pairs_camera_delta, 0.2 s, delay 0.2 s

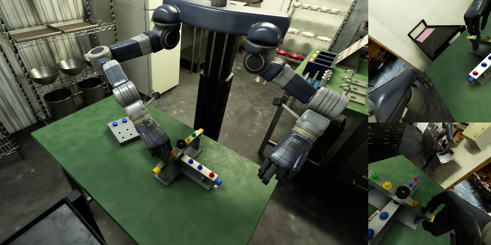R -86 111 715, -1 79 61, 79 39 -48, 24, tips 15 27 125, 24 66 125, 6 67 125, -10 40 66, -22 39 60. L 248 147 579, -7 77 64, 75 -38 54, 37, tips 15 -21 125, 23 -72 125, 6 -73 125, -10 -40 66, -21 -39 60. Base. Camera 1527, 6 -77 -64

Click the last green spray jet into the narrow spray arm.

R: position x=-6 y=+13 z=+16 rotation rx=+0.9 ry=-0.7 rz=+0.8 grip=+1 thumb thumb_x=+0 thumb_y=+0 thumb_z=+0 index index_x=+0 index_y=+3 index_z=+1 middle middle_x=+0 middle_y=+1 middle_z=+0 ring ring_x=+0 ring_y=+0 ring_z=+0 little little_x=+0 little_y=+0 little_z=+0 | L: position x=+0 y=+1 z=+0 rotation rx=+0.0 ry=+0.1 rz=-0.1 thumb thumb_x=+0 thumb_y=+1 thumb_z=+0 index index_x=+0 index_y=+0 index_z=+0 middle middle_x=+0 middle_y=+0 middle_z=+0 ring ring_x=+0 ring_y=+0 ring_z=+0 little little_x=+0 little_y=+0 little_z=+0 | base forward=+0 left=+0 turn_left=+0.0
